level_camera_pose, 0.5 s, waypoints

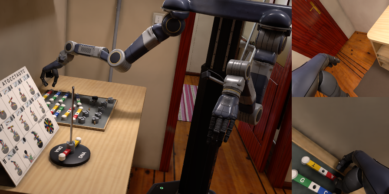R -442 597 1606, 0 100 0, -100 0 7, 23, tips 15 28 124, 23 65 125, 6 66 125, -10 40 66, -21 39 60. L 291 466 953, 0 100 0, 41 0 91, 96, tips 15 12 123, 21 -106 124, 4 -106 125, -13 -107 122, -28 -104 102. Base. Camera 1417, 4 35 93, 99 -12 0
R389649652500600500400500507023t500500500i500500500m500500500r500500500l500500500 L573616488500600500541500591096t500500500i500500500m500500500r500500500l500500500 B500500500

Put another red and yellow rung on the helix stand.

R389661651500600500400500507022l500499499
